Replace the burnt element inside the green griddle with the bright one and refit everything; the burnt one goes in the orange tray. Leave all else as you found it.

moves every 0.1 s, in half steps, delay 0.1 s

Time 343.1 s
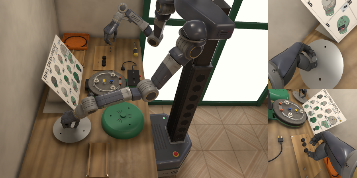C544 R478730610500600499433499425028t515525624i524568625m507568625r490540566l478539560e554721616 L438761448500600500599500483020t515474624i524439626m506439625r490460566l478461559e535708470

Li500501499m500505500
Lm500505500
Lm500505500
Lt501494499i499504499m500501499
Lt501488498i499506499m500502498r500499497l501500498
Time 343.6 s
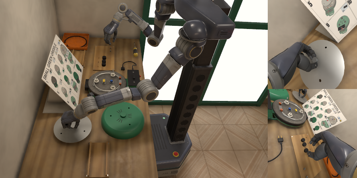C544 R478730610500600499433499425028t515525624i524568625m507568625r490540566l478539560e554721616 L438761448500600500599500483019t515477625i524441625m506445626r490460566l478461559e535708470

Li499505499r500500497
Lm500504498r500500497l501500497
L502500500r500500497
L502488500t500491498l501500498
L504472500r500500497l500500498
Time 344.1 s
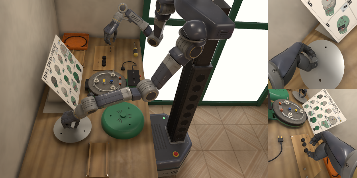C544 R478730610500600499433499425028t515525624i524568625m507568625r490540566l478539560e554721616 L438761448500600500599500483017t515475625i524442626m507444625r490460562l479461556e535708470

L502452498
L504436500r500499497l500500498
L509422505500502500500
L519418510500504500500
L538432520502508500500t501491498r500499499l500499499
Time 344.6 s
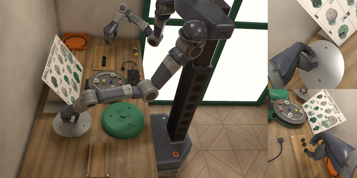C544 R478730610500600500433499425028t515525624i524568625m507568625r490540566l478539560e554721616 L440745449500600500598500482017t515475625i524442626m507444625r490459558l479460553e535708470

L559452533502512500500
L578466543500516498500
L587474550500518498500i499506498r500499499l500499499
L586478560500520500500
L579480569500522500500
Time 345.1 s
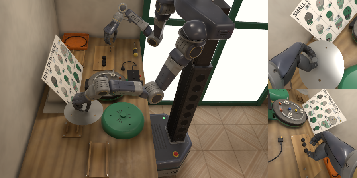C544 R478730610500600499433499425028t515525624i524568625m507568625r490540566l478539560e554721616 L458734460499600500595500470017t515475624i524442626m507444625r490458557l478459552e548717475

L565484580502522498500
L554488589502522498500
L539492597500522498500
L527494602500520498500
L518496605502520498500
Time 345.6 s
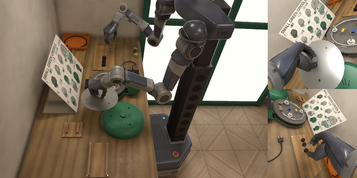C544 R478730610500600499433499425028t515525624i524568625m507568625r490540566l478539560e554721616 L473730484500600499587500451017t515475624i524442625m507444625r490458557l478459552e557721482

L514496604502520500500
L510496604500520500500
L510498604500518500500
L512498604502518500500
L513496600502518500500
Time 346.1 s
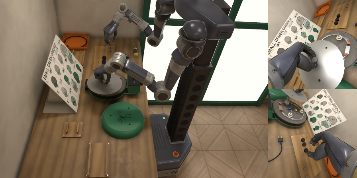C544 R478730610500600499433499425028t515525624i524568625m507568625r490540566l478539560e554721616 L476730513500600500576500435017t515475624i524442625m507444625r490458557l478459552e556721485

L511496584500516500500
L509500563500512500500
L506512539502508500500
L504522521
L503516506
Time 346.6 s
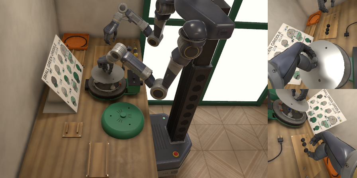C544 R478730610500600499433499425028t515525624i524568625m507568625r490540566l478539560e554721616 L478731532500600500568500427017t515475624i524442625m507444625r490458557l478459552e554721487

hold
hold
hold
Lt502491498
hold
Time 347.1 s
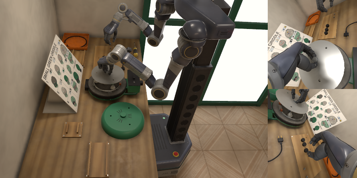C544 R478730610500600499433499425028t515525624i524568625m507568625r490540566l478539560e554721616 L478733532500600500568500427017t515475624i524442625m507444625r490458557l478459552e555721488

hold
hold
hold
L504498496
hold
hold
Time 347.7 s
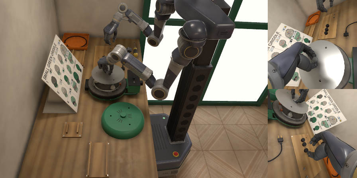C544 R478730610500600499433499425028t515525624i524568625m507568625r490540566l478539560e554721616 L478733532500600500568500427017t515475624i524442625m507444625r490458557l478459552e555721487

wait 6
L498508502
L495520506
L498522504m499503499
L500520500
L502516498
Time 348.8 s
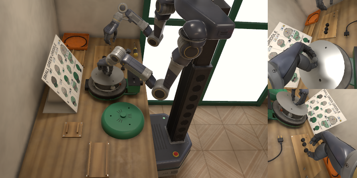C544 R478730610500600499433499425028t515525624i524568625m507568625r490540566l478539560e554721616 L477736533500600500568500427017t515475624i524442625m506444625r490458557l478459552e556721488

L504510498
L502508498
L502508498
hold
L502500498500502502500
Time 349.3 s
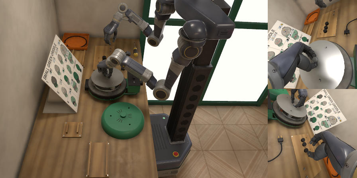C544 R478730610500600499433499425028t515525624i524568625m507568625r490540566l478539560e554721616 L477740533500600500568500427017t515475624i524442625m506445625r490458557l478459552e558722488

hold
L502498500500500500500
hold
Lt500491498
hold
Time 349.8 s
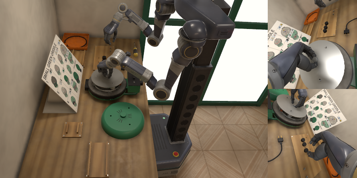C544 R478730610500600499433499425028t515525624i524568625m507568625r490540566l478539560e554721616 L477741533500600500568500427017t515475624i524442625m506445625r490458557l478459552e558722488

hold
L502510498
L502522498
L502522498
L502518498
hold
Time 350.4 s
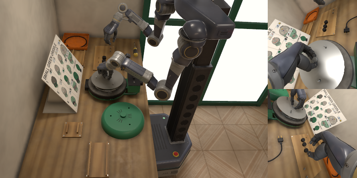C544 R478730610500600499433499425028t515525624i524568625m507568625r490540566l478539560e554721616 L477745533500600500568500427016t515475624i524442625m506445625r490458557l478459552e560722488

hold
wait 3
L502502498t500495499i499503499m500501499
L502502498500498500500t501500500i500501500m500501500
Lt500502500i500498500m500498500
L504502500500500500500t500503500i500497500m500497500
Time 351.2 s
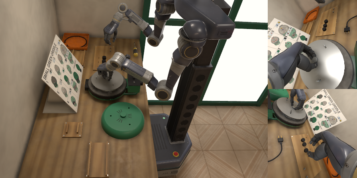C544 R478730610500600499433499425028t515525624i524568625m507568625r490540566l478539560e554721616 L477745533500600500568500427018t515477625i524442626m506444625r490458557l478459552e560723488

Lt500503500i500495500m500495500
L502502498t500507500i500488500m500488500r500501502l500500501
Lt500511500i501482500m500484500r500500504l501502503
L502500498t500511500i500483499r500501504l501503504
L502488498t500509500i499487499r500503504l500501502
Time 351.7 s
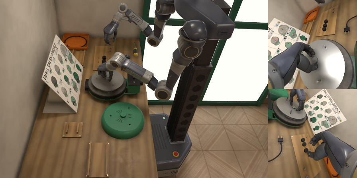C544 R478730610500600499433499425028t515525624i524568625m507568625r490540566l478539560e554721616 L477745533500600500568500427041t515484624i524427625m506430625r490458559l478460554e560723488

L502474498t501503500i499496500m500497500r500502504l500500502
L502458498t500496500i500504501r500501503
L504448496t500492500i500506501l501500502
L510448483500502500500t500492500i500505500r500500502
L516458466l500500502
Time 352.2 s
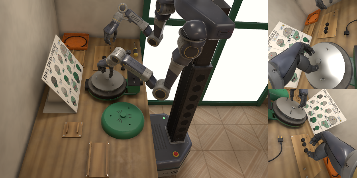C544 R478730610500600499433499425028t515525624i524568625m507568625r490540566l478539560e554721616 L478735531500600500568500427043t515483624i524425625m506425625r490461565l479461557e556721487

L524476446i500501500r500499501
L534492427r500499501l500500502
L545500407
L551500391
L553502385500502500500
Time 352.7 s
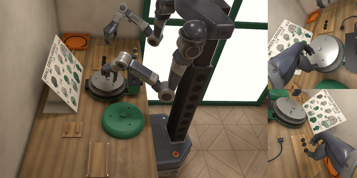C544 R478730610500600499433499425028t515525624i524568625m507568625r490540566l478539560e554721616 L488731509500600500568500427041t515481624i524426625m506425625r490460566l479461559e566724486

L551506385
L551520387
L551532389
L546540399498502498500
L540540412
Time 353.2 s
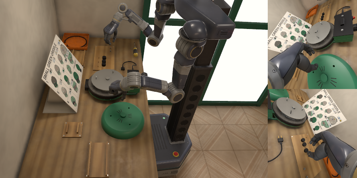C544 R478730610500600499433499425028t515525624i524568625m507568625r490540566l478539560e554721616 L501738479499600500567501426041t515481624i524426625m506425625r490460566l479461559e574725487

L532532435
L521520458
L510510479
hold
hold
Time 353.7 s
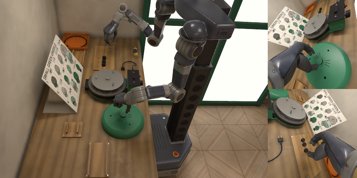C544 R478730610500600499433499425028t515525624i524568625m507568625r490540566l478539560e554721616 L506743469500600500567500425041t515481624i524426625m506425625r490460566l479461559e575725487

L502498500
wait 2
L502514498t500501500i500499500
L502528498
L502542500
L502548500
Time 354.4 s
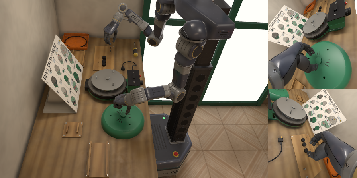C544 R478730610500600499433499425028t515525624i524568625m507568625r490540566l478539560e554721616 L506746468500600500567500425041t515481624i524425625m506425625r490460566l479461559e576725488

L502542500
L502528500
L502514500
hold
hold
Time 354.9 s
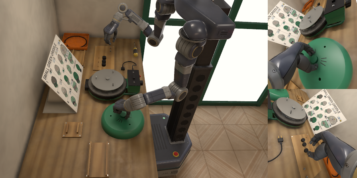C544 R478730610500600499433499425028t515525624i524568625m507568625r490540566l478539560e554721616 L506755469500600500567500425042t515482624i524425625m506425625r490460566l479461559e578725490

L502500498t500495500i500505500m500505500
hold
Lt500495500i500505500m500505500
Lt500496500i500505500m500505500
Lt500496500i500505500m500505500
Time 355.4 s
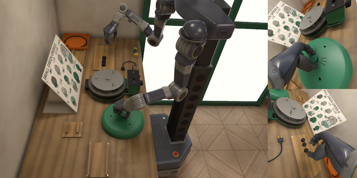C544 R478730610500600499433499425028t515525624i524568625m507568625r490540566l478539560e554721616 L506755468500600500567500425032t515478624i524430625m506431625r490460566l479461559e578725490

Lt500496500i500505500m500505500
Lt500498500i500505500m500505500
Li500501500m500501500
Lt500493498i500502499m500502499r500500498l500500499
Lt500490498i499503499r500500497l501500497
Lm500503499
Li499505499m500504498r500500497l501500497
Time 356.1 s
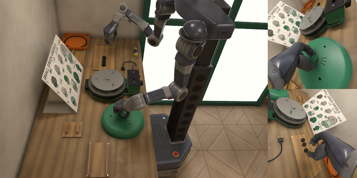C544 R478730610500600499433499425028t515525624i524568625m507568625r490540566l478539560e554721616 L506755468500600500567500425026t515475624i524434625m506435625r490460564l479461558e578725490

Lr500500497
Ll500500498
Lm500504499r500500497l500500498
L502498500
L502488500r500499497l500499498
L502472500
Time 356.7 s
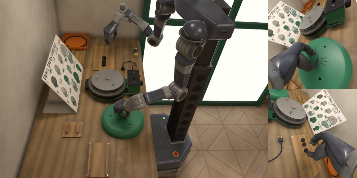C544 R478730610500600499433499425028t515525624i524568625m507568625r490540566l478539560e554721616 L506755469500600500567500425025t515475624i524434625m506435625r491460559l479461554e578725490

L500456500
L500442502t501491498r499499499l500499499
L497422510
L494408519
L489406529
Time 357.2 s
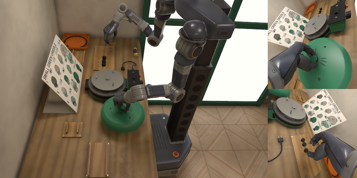C544 R478730610500600500433499425028t515525624i524568625m507568625r490540566l478539560e554721616 L505739470500600500567500425025t515475624i524434625m506435625r490458557l478459552e574725487

L486412537
L480428550
L475446562502500500500
L469470575
L466488585
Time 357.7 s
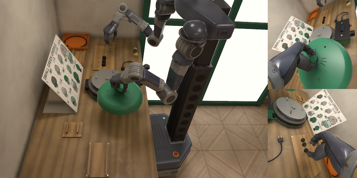C544 R478730610500600500433500425028t515525624i524568625m507568625r490540566l478539560e554721616 L498719486500600500567500425025t515475624i524434625m506435625r490458557l478459552e562723482

L463496590
L461498592
L461498592
L461498592
L461498592
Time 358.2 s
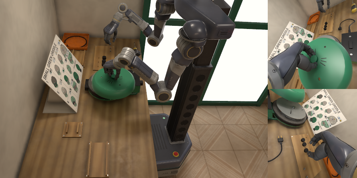C544 R478730610500600499433499425028t515525624i524568625m507568625r490540566l478539560e554721616 L487719512501600500567499425025t515475624i524434625m506435625r490458557l478459552e555721485

L461498590
L467498577
L475500560
L486508537
L494516517
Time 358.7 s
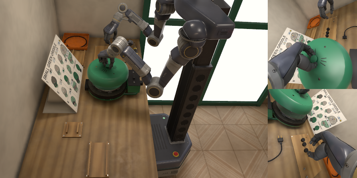C544 R478730610500600499433499425028t515525624i524568625m507568625r490540566l478539560e554721616 L478720531500600500567499425025t515475624i524434625m506435625r490458557l478459552e547718488

L499512506
hold
L502498498
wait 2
L500512496500498500500
L500528496500496500500t502491498r500499499
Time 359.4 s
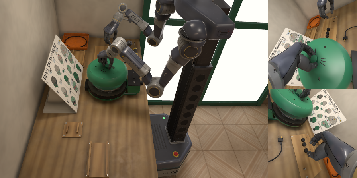C544 R478730610500600499433499425028t515525624i524568625m507568625r490540566l478539560e554721616 L478722532500600500567500425025t515475624i524434625m506435625r490458557l478459552e548719488

L500542498
L502550498500498502500
L504550498
L506542499
L504530498
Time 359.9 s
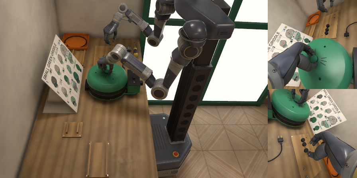C544 R478730610500600499433499425028t515525624i524568625m507568625r490540566l478539560e554721616 L478734532500600500568500427025t516475624i524434626m506435625r490458556l478459552e556721488

L504520498
L504514498
L502510500
L502506500
hold
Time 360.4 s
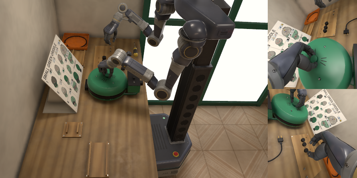C544 R478730610500600499433499425028t515525624i524568625m507568625r490540566l478539560e554721616 L478740532500600500568500427025t516475624i524434626m506435625r490458556l478459552e559722488

hold
hold
hold
L502502498
L502506498
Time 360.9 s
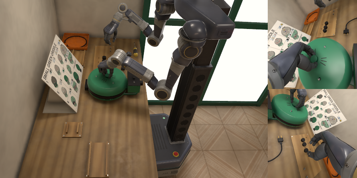C544 R478730610500600499433499425028t515525624i524568625m507568625r490540566l478539560e554721616 L478740532500600500568500427025t516475624i524434626m506435625r490458556l478459552e559722488

L502504498
L502500498
Lt500492498
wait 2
L502500498t500496499i500502499m500502499
Lt501500500i500499500m500500501
Lt500501500i500498500m500498500
Lt500503500i500497500m500497500
Lt500504500i500496500m500496500
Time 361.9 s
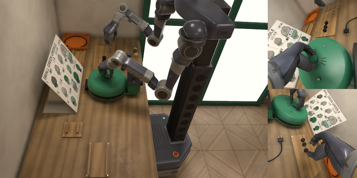C544 R478730610500600499433499425028t515525624i524568625m507568625r490540566l478539560e554721616 L478741532500600500568500427029t516477624i524432625m506433626r490458556l478459552e560722488

Lt500506500i500493500m500492500r500501502l500500502
Lt500506500i500495500r500501504l500501504
Lt499505500i500496500m500494500r500501503l500501503
Lt499502500r500501506l501502503
Lt500499500m501498500l501501504
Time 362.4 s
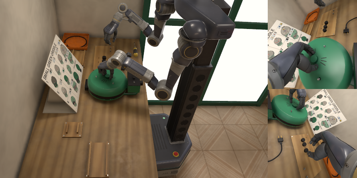C544 R478730610500600499433499425028t515525624i524568625m507568625r490540566l478539560e554721616 L478742532500600500568500427043t515483624i524426625m506425625r490459560l478460555e560723488

Lr500500504l501501504
Lt500496500i500501500m500501500r500500502
Lt500492499i500504499m500504499r500500499l500500499
Lt500492499m500505499r500500497l501500497
Lt500501500i500499500m500500501r500500501l500500501
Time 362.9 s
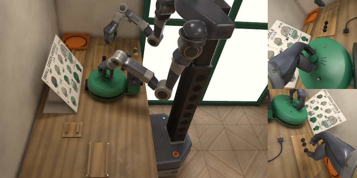C544 R478730610500600499433499425028t515525624i524568625m507568625r490540566l478539560e554721616 L478742532500600500568500427034t515476624i524428625m506428625r490460564l479461557e560723488

Lm500498501l500500502
Lt500505501r500500502
Lm500498500r500500501
hold
R502494498 L502496498
R502482498e500482502 L502484498e498482498
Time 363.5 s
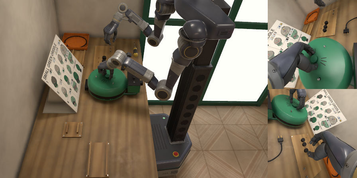C544 R478730610500600499433499425028t515525624i524568625m507568625r490540566l478539560e554721617 L478741532500600500568500427040t515481624i524426625m506425625r490460566l479461559e560722488

R502466498e500464500 L502466498e498464498
R502454500e498456502 L502452498e496456500
R504446498e495456507 L502446498e494458501
R502450498e495458506 L502452498e494458501
R502458498e498460502 L502458498e498460500
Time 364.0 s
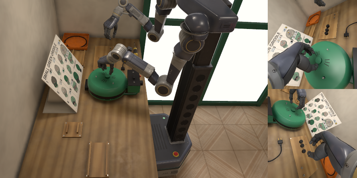C544 R478719610500600499433499425028t515525624i524568625m507568625r490540566l478539560e554712617 L478730532499600500568500427041t515481625i524426625m506425625r490460566l479461559e559714488

R502462498e500460500 L502462498e498460500
R502468498e502462496 L502468498e502460500
R502482500e505472493 L504482498e504470500
hold
hold
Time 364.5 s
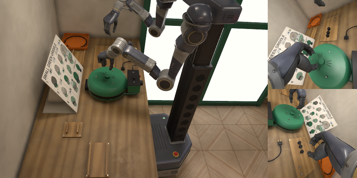C544 R478711610500600499433499425028t515525624i524568625m507568625r490540566l478539560e554702616 L478723532500600500568500427041t515481625i524426625m506425625r490460566l479461559e560703488

R502498498
hold
Rt500498500i500502500m500502500
R500504498500504500500t500497500i500503500m500503500 L503498490
R498516498500510500500 L505500474500498500500
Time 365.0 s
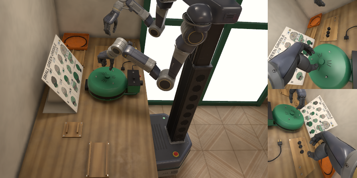C544 R477712610500600499433499426031t515524624i524570625m507570625r490540566l478539560e554702616 L478723531500600500568500427041t515481625i524426625m506425625r490460566l479461559e560704488

R492536499502520500500 L510504451500496500500
R486554500502530500500i500501501 L512506429500494500500
R480568500500538500500 L514508409500492500500
R478578499500544500500 L516508395500492500500
R476584499502548500500 L517510389500492500500
